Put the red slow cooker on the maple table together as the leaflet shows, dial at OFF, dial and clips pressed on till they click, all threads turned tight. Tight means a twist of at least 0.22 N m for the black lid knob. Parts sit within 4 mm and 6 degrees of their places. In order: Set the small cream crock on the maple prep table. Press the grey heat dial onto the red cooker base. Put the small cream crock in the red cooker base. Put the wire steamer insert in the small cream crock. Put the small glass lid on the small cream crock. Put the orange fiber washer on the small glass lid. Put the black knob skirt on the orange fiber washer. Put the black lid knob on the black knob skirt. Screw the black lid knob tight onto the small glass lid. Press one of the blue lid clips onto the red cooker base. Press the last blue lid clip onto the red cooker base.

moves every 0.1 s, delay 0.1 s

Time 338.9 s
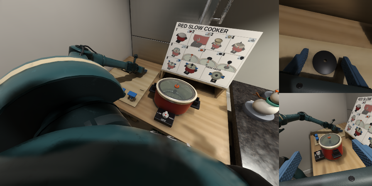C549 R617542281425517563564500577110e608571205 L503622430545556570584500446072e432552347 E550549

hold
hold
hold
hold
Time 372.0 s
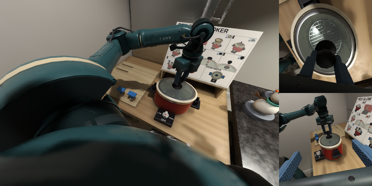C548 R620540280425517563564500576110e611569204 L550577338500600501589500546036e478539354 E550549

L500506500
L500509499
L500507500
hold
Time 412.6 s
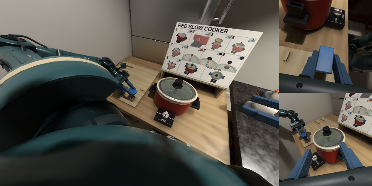C548 R581556291448531580584500554060e597591194 L492600346568563463452500412031e404533322 E550549

L531465525
L532465526
L529468523500499499500
L524474519500498499500
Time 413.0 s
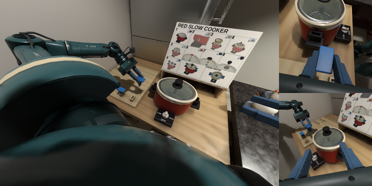C548 R581557292448531580584500554060e597591194 L506585357569563463453500412031e411535330 E550549

L514485511
hold
hold
hold
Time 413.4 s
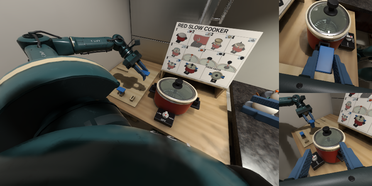C548 R581557292448531580584500554060e597591194 L509581360570562464454500411031e413536332 E550549

hold
hold
L499501501
hold
hold
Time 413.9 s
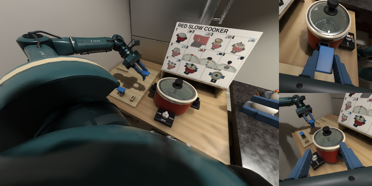C548 R581557292448531580584500554060e597591194 L509581360570562464454500411031e413536332 E550549

hold
L511501494
L521501489
L527501487500501500500
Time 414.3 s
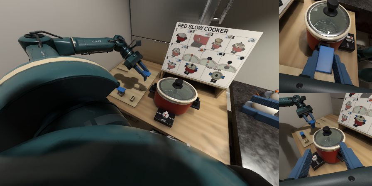C548 R581557292448531580584500554060e597591194 L513582358570562464454500411031e415536334 E550549

L527501487
L526502487
L522501489
L513500493
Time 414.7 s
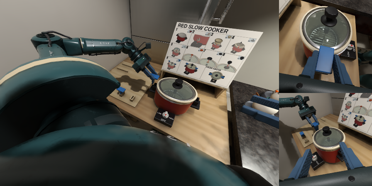C548 R581557292448531580584500554060e597591194 L524582352569562464453500412031e420537339 E550549

hold
L500500500
hold
hold
hold
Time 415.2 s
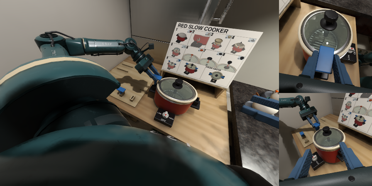C548 R581557292448531580584500554060e597591194 L526582352569562464454500411031e421537339 E550549

L499502501
L499503501
L500506501
L500509500
L500510500
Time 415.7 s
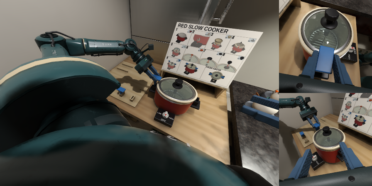C548 R581557292448531580584500554060e597591194 L525585352569562464453500412031e421538339 E550549

L500510500501500501500
L500511500
L500510500
L500506500
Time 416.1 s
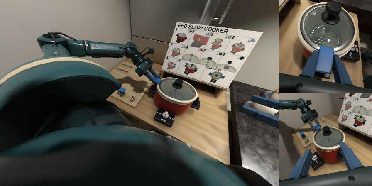C548 R581557292448531580584500554060e597591194 L525589352569563464453500411031e422538340 E550549

L499504500
hold
hold
L499508500
L499511500
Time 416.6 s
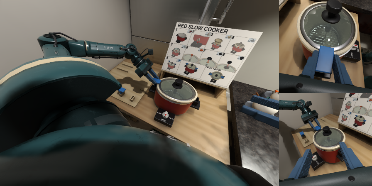C549 R578558292448531580584500555060e595593195 L523591353570562464454501411031e419540340 E550549

L499515500
L499517500
L499518500
L499516500
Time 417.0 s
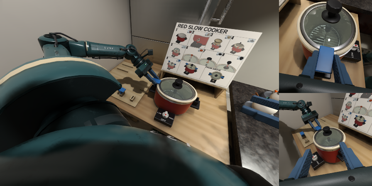C548 R578559293448531580584499554060e595593196 L524592354570561464454502411032e420540342 E550549

L499510500
L499504500
L499503500
hold
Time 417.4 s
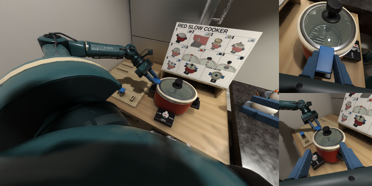C549 R578558293448531580584500555060e595593195 L523591353570562464454501411031e418540340 E550549

hold
hold
L499500500
L499498500
hold
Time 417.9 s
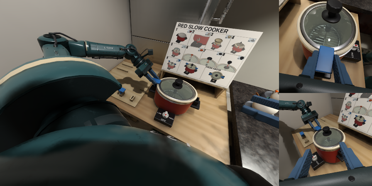C548 R581557292448531580584500554060e597591194 L526589352570562464454501411031e421538340 E550549

hold
L499498500500501501515
hold
hold
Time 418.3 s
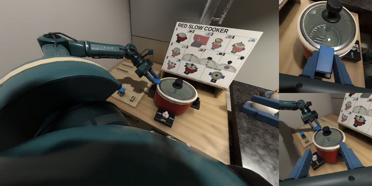C548 R581556292448531580584500554060e597591194 L526589352569562464453501412037e421538340 E550549

hold
L500498500
L500486500
L498475500500500500509
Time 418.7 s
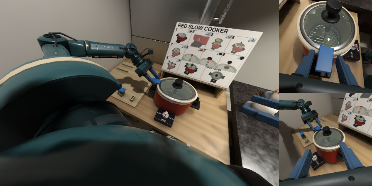C548 R581557292448531580584500554060e597591194 L525588352569563464453500412046e421538339 E550549

L486477501501500502500
L472488503502500504500
L460502505503500505500e478498481
L453514505503500506500e476499478
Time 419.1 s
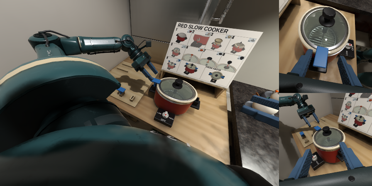C548 R581557292448531580584500554060e597591194 L517580353566566465453501412055e414536333 E550549

L451519505503500507500e477498477
L451520505503500508500
L451520505504500508500
L450520506504500507500
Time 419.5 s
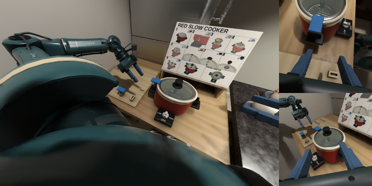C548 R581556292448531580584500554060e597591194 L495588355559575469454500411055e405534323 E550549

L450520506504500507500
L450520505503500508500
L453518505503500507500
L460516504503500506500
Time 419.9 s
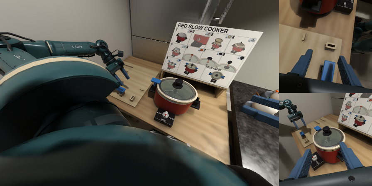C548 R581556292448531580584500554060e597591194 L474596357551582474454500411055e400531315 E550549

L476510503502500504500
L492503501
hold
hold
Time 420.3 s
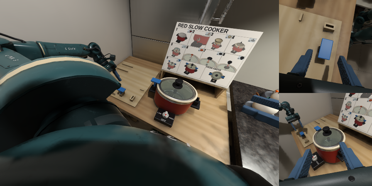C548 R581556292448531580584500554060e597591194 L465600358547585475454500411055e399530312 E550549

hold
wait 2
L501500501
hold
hold
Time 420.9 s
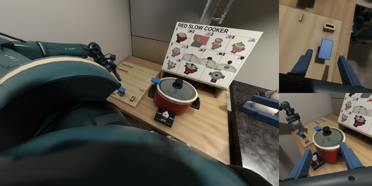C548 R581556292448531580584500554060e597591194 L465600359547585475454500411055e399530313 E550549

hold
L507508495e500504501
L515516490500501500500
L516518490
L511518492500501500500
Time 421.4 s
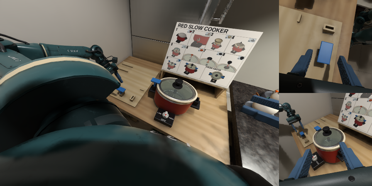C548 R581557292448531580584500554060e597591194 L470604356547585475453500412055e400532315 E550549

L506517495
L502514498
L500508500
hold
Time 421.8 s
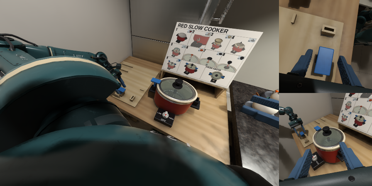C548 R581557292448531580584500554060e597591194 L472611354547585475452500412055e401532317 E550549

L500500500
hold
L500500500500500500463
hold
hold
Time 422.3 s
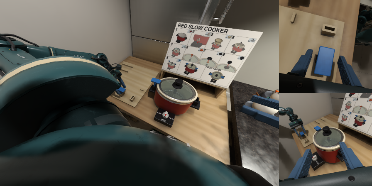C548 R581557292448531580584500554060e597591194 L472611354547585475452500412049e401532317 E550549

hold
hold
hold
hold
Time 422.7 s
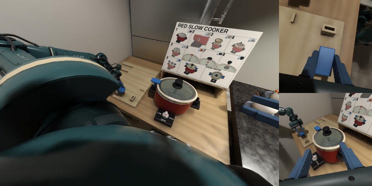C548 R581557292448531580584500554060e597591194 L472611354547585475452500412031e401532317 E550549

hold
L500485500
L502470500
L511461497
L521457495e499501498
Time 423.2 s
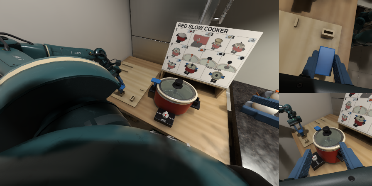C548 R581557292448531580584500554060e597591194 L474600354547585475453500412031e400531314 E550549

L525456494e501502502
L527455494e504502507
L527454493e506504511
L527455493500500500500
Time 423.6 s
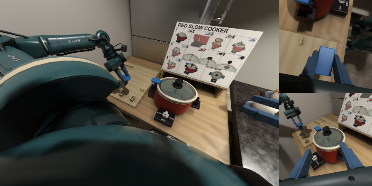C548 R581556292448531580584500554060e597591194 L485580351546585475453500412031e401532317 E550549

L527455493
L527456492
L529458489
L531462483
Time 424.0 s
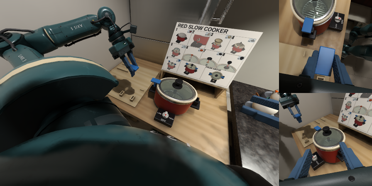C549 R576560289450531581585500553060e591595191 L494565346546585474451500413031e404537326 E550549

L533472474
L535482468500499500500
L539492468
L543498473
